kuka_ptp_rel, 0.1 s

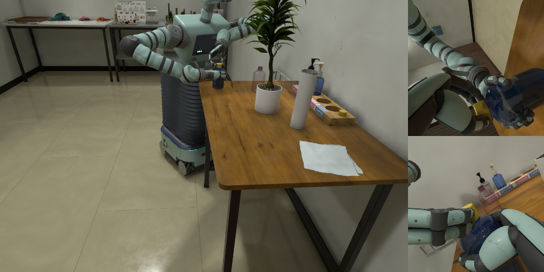R joints 69 88 -73 128 7 29 126, 418 -98 802, -50 84 -21, 86 51 1, 34, tips 15 18 103, 18 66 103, 4 64 105. L joints 127 36 -91 137 44 -76 56, 426 -114 851, 82 -19 -54, 22 98 -1, 20, tips 11 -22 104, 21 -55 105, 6 -56 104. Torso joints 70. Base. Camera 1462 -926 1180, -71 50 -49, 57 82 2

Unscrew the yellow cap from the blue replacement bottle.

R: PTP_REL {A1 0.02, A2 -0.01, A3 -0.03, A4 -0.04, A5 0.00, A6 0.05, A7 -0.02}
R: GRIP(19.9)
L: PTP_REL {A1 1.61, A2 -4.49, A3 0.75, A4 -2.33, A5 8.30, A6 -9.70, A7 7.82}
L: GRIP(3.9)
